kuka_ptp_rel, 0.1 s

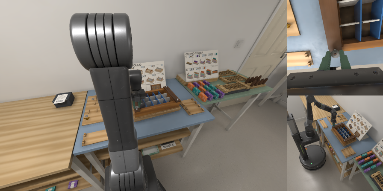R joints 7 19 102 0 59 -7, 426 -113 986, 0 0 -100, 0 -100 0, 22. Torso joints 437. Base. Camera -87 -23 1490, 76 -20 -62, -26 -97 0

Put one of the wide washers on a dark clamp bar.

PTP_REL {A1 0.01, A2 0.03, A3 0.05, A4 0.00, A5 -0.08, A6 -0.01}
GRIP(19.7)
